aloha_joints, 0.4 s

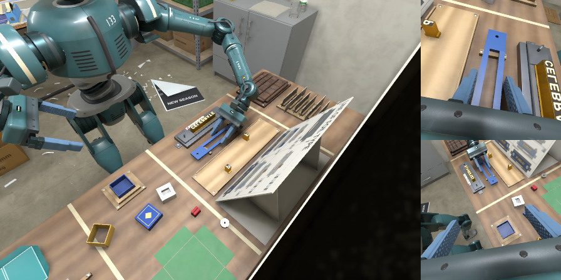R joints 31 64 2 126 -69 87 -20, 364 -221 1139, 24 70 -67, 94 -33 0, 110. L joints 66 53 -88 82 -45 56 -89, 482 174 875, -3 -79 -61, -100 3 1, 46. Torso joints 412. Base. Camera 855 -267 1534, -44 47 -76, 73 69 0
[1.153, 0.924, -1.540, 1.423, -0.790, 0.984, -1.545, 0.42, 0.545, 1.124, 0.027, 2.203, -1.199, 1.514, -0.351, 1.00, 0.412, 0.000, 0.000, 0.000]

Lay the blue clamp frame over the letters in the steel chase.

[1.163, 0.931, -1.539, 1.437, -0.793, 0.988, -1.531, 0.29, 0.543, 1.125, 0.029, 2.204, -1.199, 1.514, -0.351, 1.00, 0.412, 0.000, 0.000, 0.000]
